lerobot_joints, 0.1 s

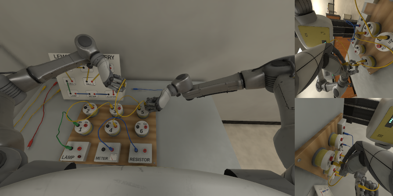R joints 72 51 -107 106 -6 41 -19, 445 27 119, 16 89 -42, -99 17 -1, 0, tips 18 40 122, 19 61 124, 7 49 67, -11 46 60. L joints 52 60 -53 99 -46 83 32, 480 126 227, 11 -74 -67, 99 15 0, 0, tips 18 -41 122, 20 -63 124, 7 -49 68, -11 -47 60. Torso joints 777. Base. Camera 130 3 616, 59 2 -81, 4 -100 0
{"right_j1.pos": 72.4, "right_j2.pos": 50.8, "right_j3.pos": -106.9, "right_j4.pos": 106.4, "right_j5.pos": -6.0, "right_j6.pos": 40.8, "right_j7.pos": -19.3, "right_grip.pos": 0, "right_thumb_x.pos": 18.0, "right_thumb_y.pos": 40.3, "right_thumb_z.pos": 122.4, "right_index_x.pos": 19.0, "right_index_y.pos": 60.7, "right_index_z.pos": 123.6, "right_middle_x.pos": 7.1, "right_middle_y.pos": 48.6, "right_middle_z.pos": 67.3, "right_ring_x.pos": -11.1, "right_ring_y.pos": 46.2, "right_ring_z.pos": 60.0, "left_j1.pos": 51.8, "left_j2.pos": 60.4, "left_j3.pos": -53.3, "left_j4.pos": 98.8, "left_j5.pos": -46.0, "left_j6.pos": 82.6, "left_j7.pos": 32.3, "left_grip.pos": 0, "left_thumb_x.pos": 18.1, "left_thumb_y.pos": -40.6, "left_thumb_z.pos": 121.6, "left_index_x.pos": 20.2, "left_index_y.pos": -62.9, "left_index_z.pos": 123.6, "left_middle_x.pos": 7.0, "left_middle_y.pos": -48.7, "left_middle_z.pos": 67.6, "left_ring_x.pos": -10.9, "left_ring_y.pos": -46.9, "left_ring_z.pos": 60.4, "t1.pos": 777.0, "forward.pos": 0.0, "left.pos": 0.0, "turn_left.pos": 0.0}

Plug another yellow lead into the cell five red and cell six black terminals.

{"right_j1.pos": 72.5, "right_j2.pos": 50.8, "right_j3.pos": -106.9, "right_j4.pos": 106.5, "right_j5.pos": -6.0, "right_j6.pos": 40.6, "right_j7.pos": -19.1, "right_grip.pos": 0, "right_thumb_x.pos": 15.9, "right_thumb_y.pos": 46.3, "right_thumb_z.pos": 120.4, "right_index_x.pos": 20.0, "right_index_y.pos": 55.8, "right_index_z.pos": 120.6, "right_middle_x.pos": 7.1, "right_middle_y.pos": 48.6, "right_middle_z.pos": 67.0, "right_ring_x.pos": -11.1, "right_ring_y.pos": 46.3, "right_ring_z.pos": 60.0, "left_j1.pos": 51.8, "left_j2.pos": 60.4, "left_j3.pos": -53.3, "left_j4.pos": 98.8, "left_j5.pos": -46.0, "left_j6.pos": 82.6, "left_j7.pos": 32.3, "left_grip.pos": 0, "left_thumb_x.pos": 18.6, "left_thumb_y.pos": -51.3, "left_thumb_z.pos": 118.0, "left_index_x.pos": 21.7, "left_index_y.pos": -50.0, "left_index_z.pos": 116.6, "left_middle_x.pos": 7.0, "left_middle_y.pos": -49.2, "left_middle_z.pos": 67.9, "left_ring_x.pos": -10.9, "left_ring_y.pos": -46.9, "left_ring_z.pos": 60.4, "t1.pos": 777.0, "forward.pos": 0.1, "left.pos": 0.0, "turn_left.pos": 0.0}
